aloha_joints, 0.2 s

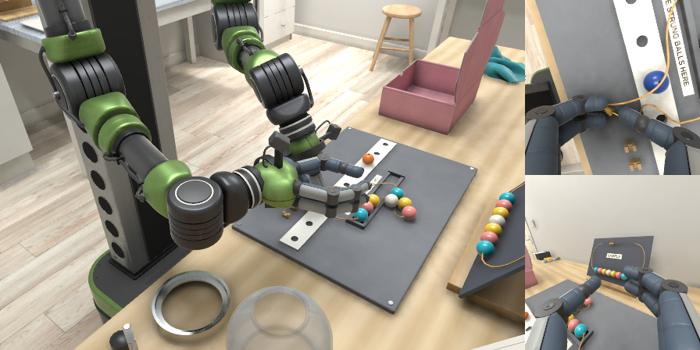R joints 14 8 78 90 -90 -4, 634 -136 150, 81 59 0, 59 -81 0, 30, tips 0 -24 146, 12 23 147, -12 23 147. L joints -38 12 86 -19 -70 -166, 496 -37 5, -5 24 -97, 92 -36 -13, 13, tips 0 16 129, 12 -14 130, -12 -15 130. Torso joints 648. Base. Camera 824 -615 523, -49 65 -59, 80 60 0
[-0.671, 0.206, 1.508, -0.335, -1.214, -2.891, 0.10, 0.000, 0.016, 0.129, 0.012, -0.014, 0.130, -0.012, -0.015, 0.130, 0.244, 0.134, 1.366, 1.568, -1.574, -0.069, 0.24, 0.000, -0.024, 0.146, 0.012, 0.023, 0.147, -0.012, 0.023, 0.147, 0.648, 0.000, 0.000, 0.000]

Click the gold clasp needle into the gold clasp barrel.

[-0.670, 0.206, 1.514, -0.334, -1.220, -2.894, 0.12, 0.000, 0.016, 0.129, 0.012, -0.015, 0.130, -0.012, -0.015, 0.130, 0.244, 0.134, 1.366, 1.569, -1.574, -0.069, 0.24, 0.000, -0.024, 0.145, 0.012, 0.023, 0.147, -0.012, 0.023, 0.147, 0.648, 0.000, 0.000, 0.000]
